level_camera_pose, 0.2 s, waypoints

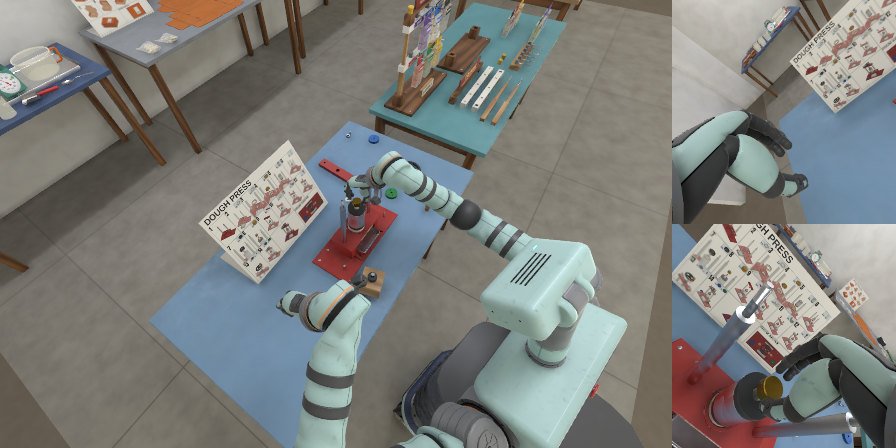R 29 780 608, -1 100 -1, -82 0 58, 34, tips 12 16 104, 18 62 106, 4 62 105. L -98 636 203, 0 100 0, 91 0 -42, 33, tips 12 -17 104, 17 -62 105, 4 -62 105. Base. Camera 1019, -4 83 55, 100 5 0
R507695402499600499418500558034t500500500i500500500m500500500 L476659301500600500591500458033t500500500i500500500m500500500 B500500500

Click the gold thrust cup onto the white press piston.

R507693402500600500418500558034 Lm500499500
